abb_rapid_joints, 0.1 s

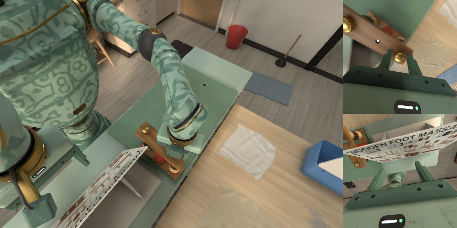R joints 134 35 -109 93 -97 113 -163, 476 -182 1191, 0 0 -100, 0 -100 0, 80. L joints 95 1 -74 47 121 -123 14, 600 41 1049, 0 -1 -100, 96 29 0, 40. Torso joints 340. Base. Camera 678 -137 1552, -29 47 -84, 82 58 4
T_ROB_R: MoveAbsJ [133.7,35.0,-108.9,93.3,-97.2,112.7,-163.2], vmax, fine, tool0;
T_ROB_R: g_MoveTo 80.0;
T_ROB_L: MoveAbsJ [94.6,1.3,-74.3,46.7,120.7,-123.4,13.8], vmax, fine, tool0;
T_ROB_L: g_MoveTo 39.8;
Set_torso [339.5];
Set_base [0.0,0.0,0.0];

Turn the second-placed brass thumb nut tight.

T_ROB_L: MoveAbsJ [97.1,1.5,-80.3,46.0,124.6,-119.8,39.2], vmax, fine, tool0;
Set_base [-0.1,0.0,0.0];
